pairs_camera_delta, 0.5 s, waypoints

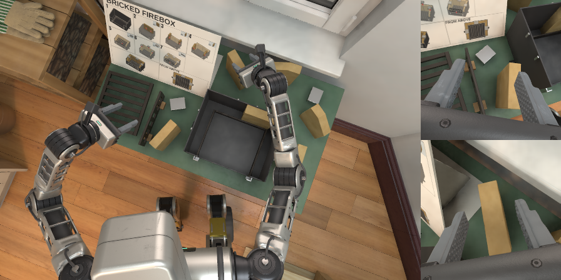R 113 -266 1007, -33 -52 79, 87 -49 4, 56. L -251 -74 876, 52 -40 75, 68 73 -8, 60. Base. Camera 1184, -1 -10 -100

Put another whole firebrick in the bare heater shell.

R: position x=-9 y=-7 z=+55 rotation rx=-0.2 ry=-0.1 rz=-0.5 grip=-6 | L: position x=+0 y=+0 z=+0 | base forward=+0 left=+0 turn_left=+0.0
